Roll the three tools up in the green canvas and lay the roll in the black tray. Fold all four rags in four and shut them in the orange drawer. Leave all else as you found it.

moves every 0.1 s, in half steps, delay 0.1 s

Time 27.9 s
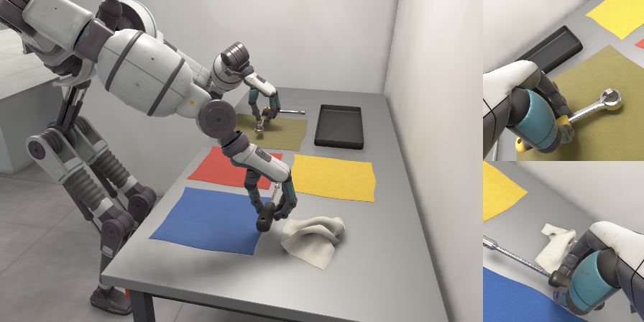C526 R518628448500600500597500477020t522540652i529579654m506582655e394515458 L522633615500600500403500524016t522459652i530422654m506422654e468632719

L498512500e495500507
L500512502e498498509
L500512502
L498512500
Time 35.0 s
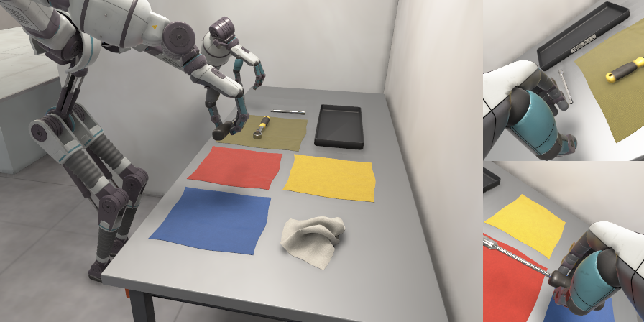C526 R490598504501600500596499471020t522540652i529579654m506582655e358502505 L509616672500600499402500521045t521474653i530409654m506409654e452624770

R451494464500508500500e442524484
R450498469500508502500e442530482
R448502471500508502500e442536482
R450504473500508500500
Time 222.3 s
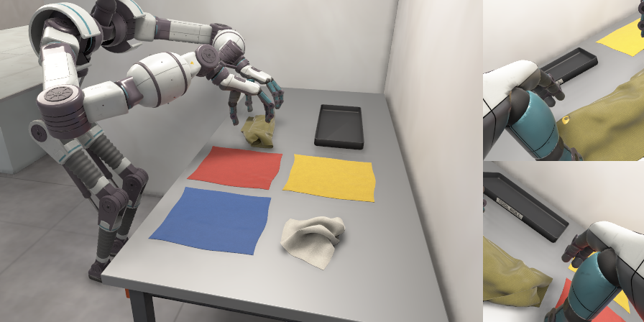C526 R511617572519598501598481491090t522503653i530613655m506614654e386588502 L524627632517596479408523532094t521499653i530384655m506386655e474580767

R508508564501498482500t500504500i500496500m500497500e520532519 L491496508495500485500t500499500i500502500m500501500
R508508555501498484500t500499500i500499500e517530517 L493498505495500485500i500499500
R507508552501498484500t500501500i500499500e515530518 L493500505496500487500t500495500i500504500m500502500
R506508544501498484500t500499500i500499500m500498500e509530515 L494500503496500487500t500500499i500501500m500501500
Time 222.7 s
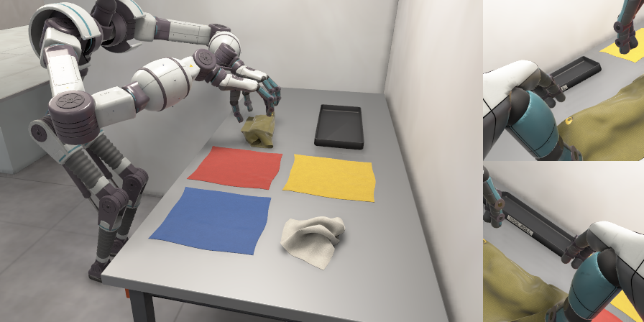C526 R513618586531595502595469492083t522507653i530610655m506611654e390594505 L523625633527593476411534531088t521496654i530388655m506388655e472582770

R503508538501500484500t500501500i500498500e504530513 L494500503496500487500t500497500i500504500m500503500
R501508530501500482500t500502500m500499500 L494502503496500487500t500496500
R501508526499498484500t500506500i500496500m500498500 L494500503496500487500t500488500i500507500m500505499
R502510520500498490500t499500500i500499500 L496502501498500490500t500499500i500501500m500501500
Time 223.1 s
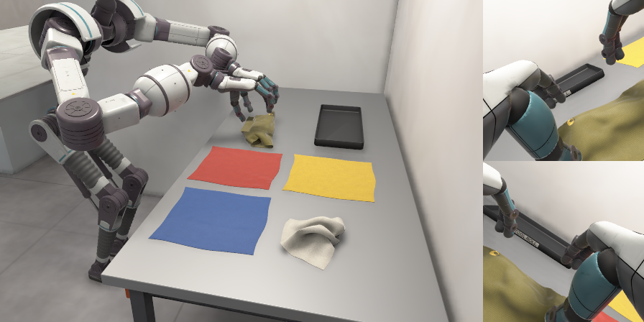C526 R515620594543590503590458492081t522508653i530609655m506610654e391600508 L522625634536589473415543530081t521493653i530391655m506391655e470585772

R503510516t500499500i500501500m500499500 L498504500t500503500
R503512514 L500506500
R501516514i500501500 L500506500
R500518512t500499500 L500508500
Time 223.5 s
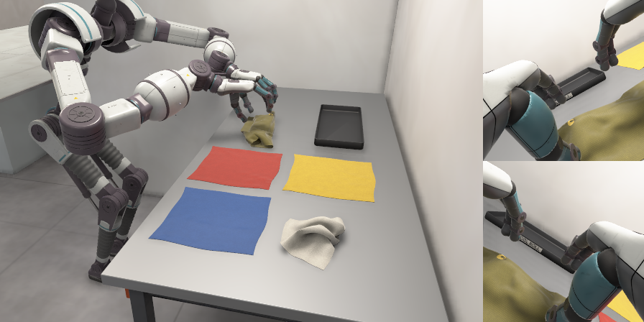C526 R515622597547588503588454493079t521509653i530608655m506608654e392603510 L521625634540588473417547530078t521491653i530393655m506392655e469587773

R502518510 L500510500
R502518510 L500512500
R502520510 L500512500
R501520508 L498512500
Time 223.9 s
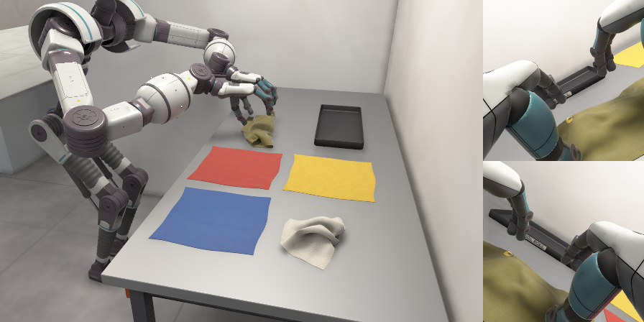C526 R515625600547588503588454493080t521508653i530608655m506608654e392606512 L521627634540588473417547530079t521492653i530392655m506392655e469588772

R499520506e500506502 L498514500
R499518504e500504502 L500514500
R500516502e498504500 L500512500
R500516500 L500512500
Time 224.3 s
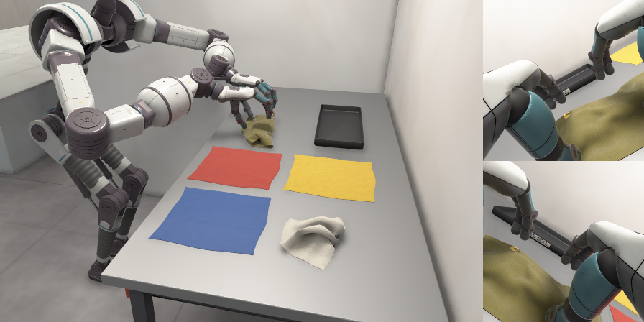C526 R515629601547588503588454493080t521508653i530608655m506608654e393608513 L521630634540588473417547530079t521492653i530392655m506392655e469590772

R500516500 L500514500
R500516500 L500516500
R500516500 L500516500e500502498
R500514500 L498514500
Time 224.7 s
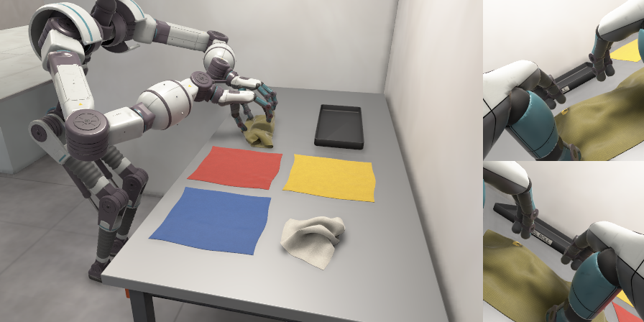C526 R516633601547588503588454493080t521508653i530608655m506608654e392609513 L521633634540588473417547530079t521492653i530392655m506392655e468591772

R500510500 L500508500
L500506500
hold
Rt500498500 Lt500502500
